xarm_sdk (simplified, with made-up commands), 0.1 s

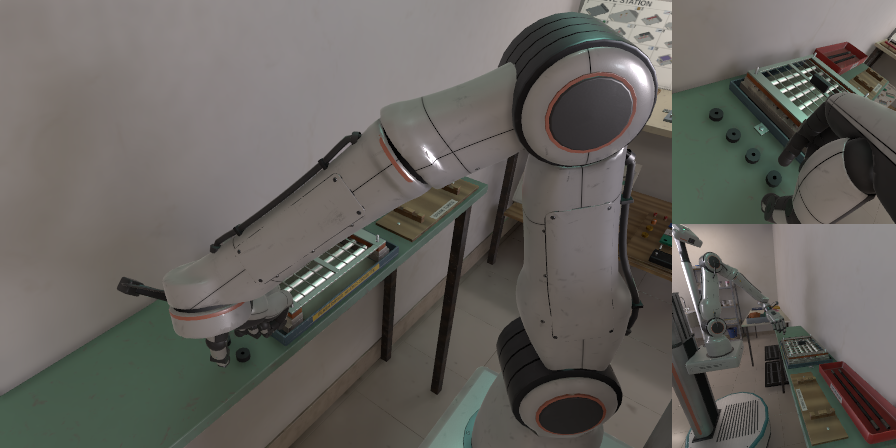R 505 144 927, 19 7 -98, 39 -92 1, 24, tips 21 34 176, 22 97 177, 9 62 105, -14 57 93, -31 56 84. Base. Camera 2 470 1570, 53 -62 -58, -77 -64 -2
arm.set_servo_cartesian([504.7, 143.9, 927.0, 179.4, -11.7, 22.9])
arm.set_gripper_position(147)
arm.move_thumb(21.3, 34.5, 176.2)
arm.move_index(21.7, 97.2, 177.5)
arm.move_middle(8.9, 61.6, 105.2)
arm.move_ring(-13.8, 57.1, 93.2)
arm.move_little(-30.5, 55.5, 84.3)
base.move(0.0, 0.0, 0.0)

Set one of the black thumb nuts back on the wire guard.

arm.set_servo_cartesian([504.3, 143.8, 920.3, 179.9, -11.7, 22.9])
arm.set_gripper_position(152)
arm.move_thumb(21.6, 33.9, 176.4)
arm.move_index(21.9, 98.7, 177.6)
arm.move_middle(8.8, 61.7, 105.8)
arm.move_ring(-13.9, 57.2, 93.4)
arm.move_little(-30.4, 55.6, 84.5)
